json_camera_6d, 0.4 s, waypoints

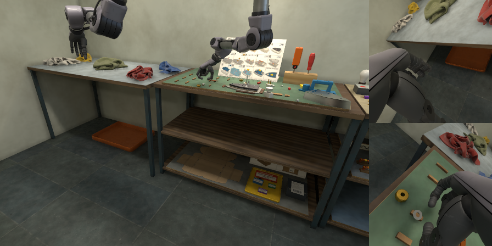R 133 -277 1316, -1 90 43, -91 -18 37, 14, tips 15 26 108, 23 67 109, 5 43 74, -11 40 66, -27 37 59. L -546 -366 1119, -1 90 43, 47 38 -79, 96, tips 15 12 123, 26 -105 124, 5 -106 125, -16 -106 122, -40 -102 103. Base. Camera 1141, 1 -90 -43
{"right": {"position": [0.133, -0.277, 1.316], "rotation": [-0.407, 0.388, -0.827, -0.913, -0.179, 0.366], "gripper": 0.014, "thumb": [0.015, 0.026, 0.108], "index": [0.023, 0.067, 0.109], "middle": [0.005, 0.043, 0.074], "ring": [-0.011, 0.040, 0.066], "little": [-0.027, 0.037, 0.059]}, "left": {"position": [-0.546, -0.366, 1.119], "rotation": [0.883, -0.197, 0.426, 0.470, 0.384, -0.795], "gripper": 0.096, "thumb": [0.015, 0.012, 0.123], "index": [0.026, -0.105, 0.124], "middle": [0.005, -0.106, 0.125], "ring": [-0.016, -0.106, 0.122], "little": [-0.040, -0.102, 0.103]}, "base": [0.000, 0.000, 0.000]}

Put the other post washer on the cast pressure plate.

{"right": {"position": [0.122, -0.254, 1.316], "rotation": [-0.407, 0.387, -0.827, -0.913, -0.179, 0.366], "gripper": 0.014, "thumb": [0.016, 0.027, 0.108], "index": [0.023, 0.067, 0.109], "middle": [0.005, 0.043, 0.074], "ring": [-0.011, 0.040, 0.066], "little": [-0.027, 0.037, 0.059]}, "left": {"position": [-0.546, -0.367, 1.118], "rotation": [0.883, -0.197, 0.426, 0.469, 0.384, -0.795], "gripper": 0.096, "thumb": [0.015, 0.012, 0.123], "index": [0.026, -0.105, 0.124], "middle": [0.005, -0.106, 0.125], "ring": [-0.016, -0.106, 0.122], "little": [-0.040, -0.102, 0.103]}, "base": [0.000, 0.000, 0.000]}
